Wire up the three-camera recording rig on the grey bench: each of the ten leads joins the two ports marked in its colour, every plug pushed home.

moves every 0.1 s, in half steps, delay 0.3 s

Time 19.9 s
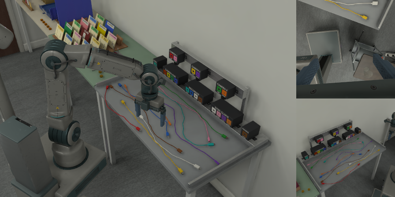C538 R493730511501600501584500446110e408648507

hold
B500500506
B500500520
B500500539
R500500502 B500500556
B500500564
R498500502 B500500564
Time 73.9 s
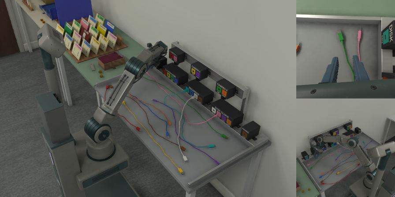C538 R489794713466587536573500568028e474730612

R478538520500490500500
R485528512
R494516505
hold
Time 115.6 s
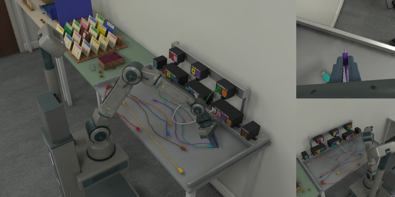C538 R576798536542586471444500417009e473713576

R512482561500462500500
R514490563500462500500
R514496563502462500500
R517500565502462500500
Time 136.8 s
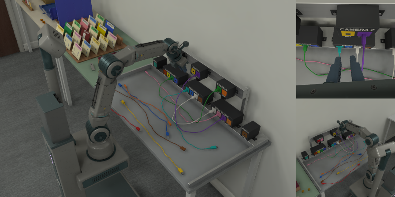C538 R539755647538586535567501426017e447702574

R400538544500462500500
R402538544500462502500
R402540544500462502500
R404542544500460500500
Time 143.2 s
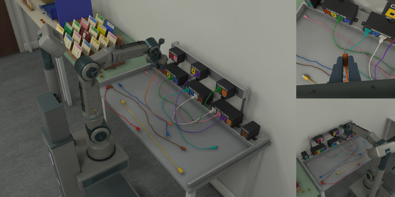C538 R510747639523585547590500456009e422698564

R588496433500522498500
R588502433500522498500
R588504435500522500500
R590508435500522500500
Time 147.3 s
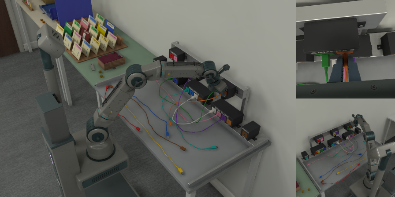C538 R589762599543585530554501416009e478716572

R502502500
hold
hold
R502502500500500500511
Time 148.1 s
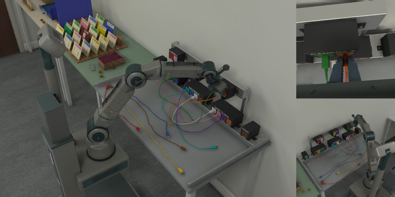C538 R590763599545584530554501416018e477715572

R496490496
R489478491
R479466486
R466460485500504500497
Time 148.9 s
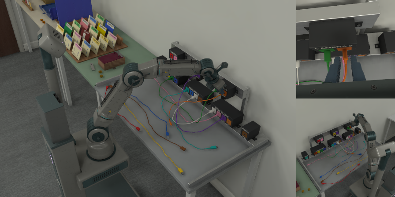C538 R586757596545584529553501415017e472712570

R448516507498538500500
R450518507498538502500
R453522509498540502500
R452524507500540500500
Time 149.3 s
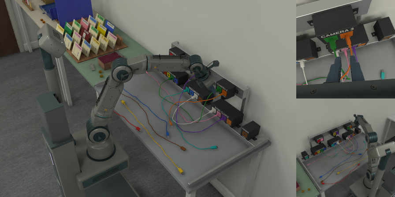C538 R576755596550584521538501407017e459706572

R452524507500540500500
R452524507500538502500
R455526509498538502500
R454528507498540502500
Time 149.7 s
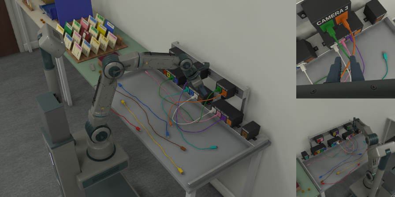C538 R566759597553585506511501401017e449702574

R455528509500540500500
R455528509500540500500
R454528507500540502500
R456530506500540502500
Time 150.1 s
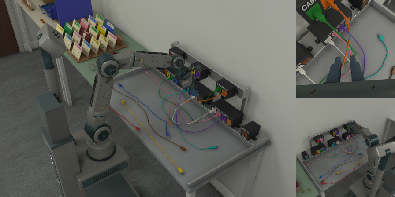C538 R555765599551585490480500402017e444701576

R457530508500538500500
R457532508500538500500
R456532506500540502500
R458534506500540502500
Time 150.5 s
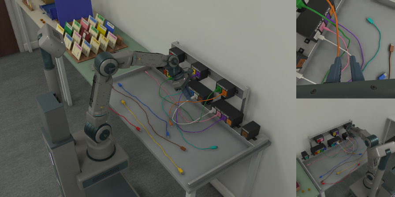C538 R547770600547586478456501410017e442701578

R458534506500538502500
R460534506502538500500
R460536506502538500500
R462538504500540500500
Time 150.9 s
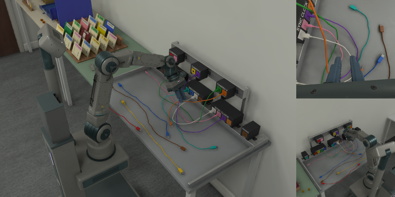C538 R538777602538586466433500426017e443702581

R462540504500540502500
R464544502500534502500
R468550499500528500500
R474548499500520500500
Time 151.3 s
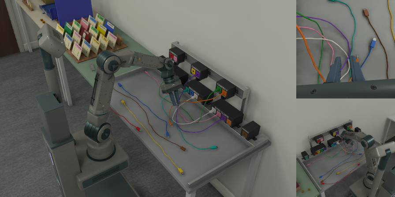C538 R529785603526586456413501450017e444703586

R484542498
R490528497502504500500
R496514498
R500504500
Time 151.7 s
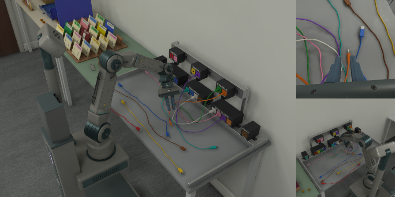C538 R522795603516586452405500469017e447705590

hold
hold
hold
R503504490
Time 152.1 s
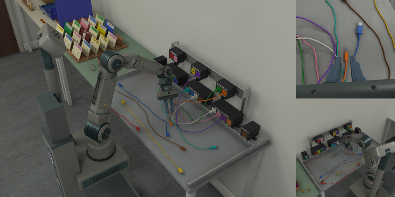C538 R521799603515587452404500471017e447706591

R506508479500502500500
R509514467
R510522459500504502500
R510534461
R509544471500502500500
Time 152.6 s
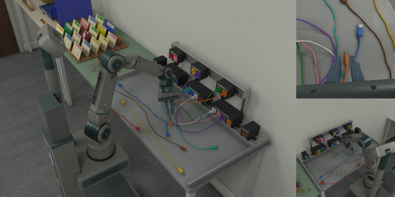C538 R522800600514587452404500472017e448706591

R504552481e523512510
R503552488e525512512
R500542498
R497528510
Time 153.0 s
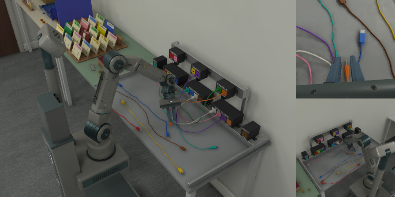C538 R524808593513587452404500473017e451707591

R494516519
R494508525
R493504527
R492502525
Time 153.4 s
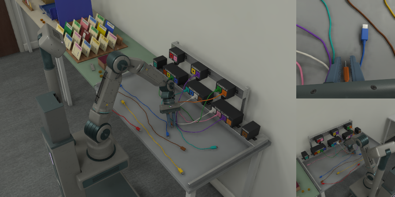C538 R524816593513587452404500474017e455709594

R496502519
R497502514
R499502510500500500500
hold
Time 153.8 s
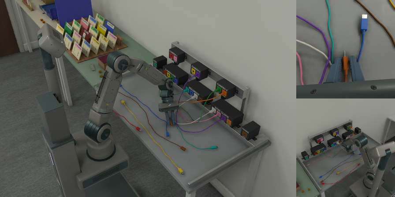C538 R522817598513587452404500473017e455710596

hold
R500502500502500500483
hold
hold
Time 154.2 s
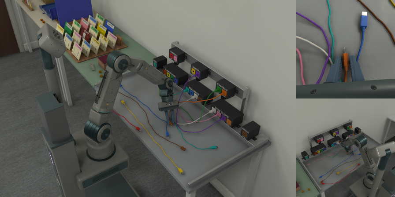C538 R522817600513586451404500474017e455710597

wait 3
R498496500
R498488502
R500468502
R500452502500498500500
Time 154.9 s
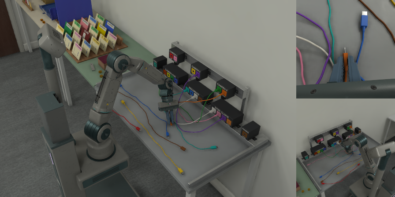C538 R522817600514587452404500474009e454710597

R502440496498492500500
R505436489498484500500
R510440481500474500500
R515446472500468502500
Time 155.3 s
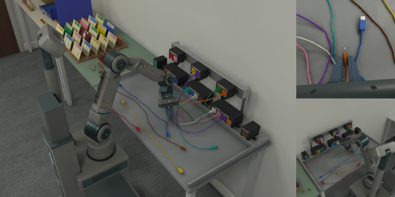C538 R522811600514587452404500473009e452708595

R523452468500464500500
R529458467498462500500
R533464469498462500500
R539468468500462500500
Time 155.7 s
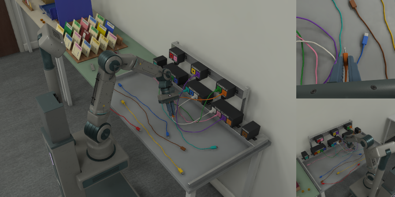C538 R524797596523587456411500454009e446704586

R543472468500464500500
R545476469500462500500
R550480473500462500500
R552484475500462500500
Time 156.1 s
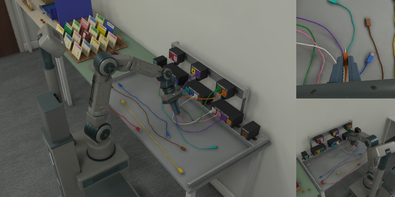C538 R532790589534586463427500432009e441701578

R554486475500462498500
R554490476500462498500
R554494476502462500500
R556496480500462500500
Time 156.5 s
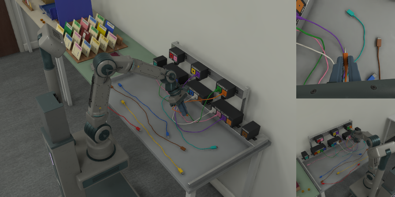C538 R542786584543586473448499415009e441700574

R559500482500462500500
R559502486500462500500
R559506486500462500500
R557508488500462500500
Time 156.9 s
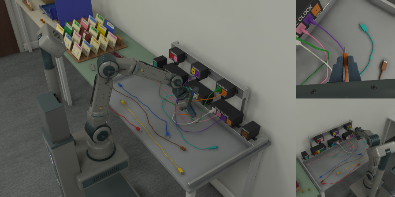C538 R554785579549586486473500404009e444701573

R558512492502462498500
R558516494502462498500
R558520496500462500500
R556522500500462500500
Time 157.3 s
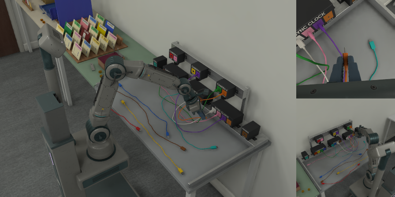C538 R566786577551586499499500400009e453703571

R553528505500460500500
R551530507500462498500
R549536511500462498500
R546538514502464500500
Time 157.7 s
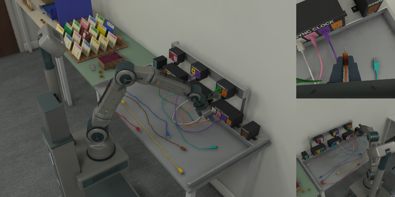C538 R577789576550586512522500403009e465708566

R540540514502472500500
R534538515500480500500
R523528514
R515518509500496500500
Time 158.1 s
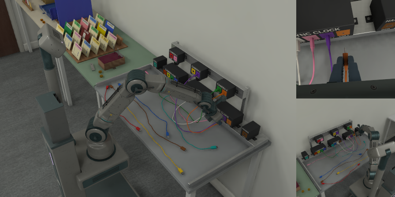C538 R587796578545586525548500412009e478716560

R506508503
R504504502
hold
hold
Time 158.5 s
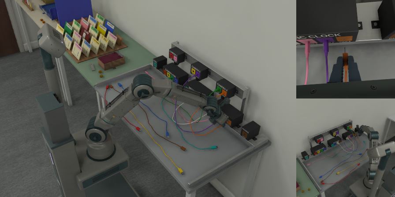C538 R592803581543586529556500417009e485721558

hold
R502498504
R507498505
R511500507
R513500509502500500500
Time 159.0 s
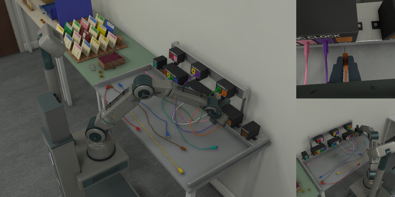C538 R593803581543585529556500417009e486722558

R513500509
R513500509
R515500509
R517500510
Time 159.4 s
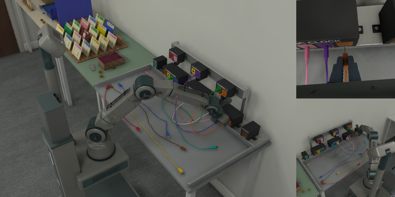C538 R595803583543585530556501417009e487723559

R517502512
R517502510
R513502509
hold
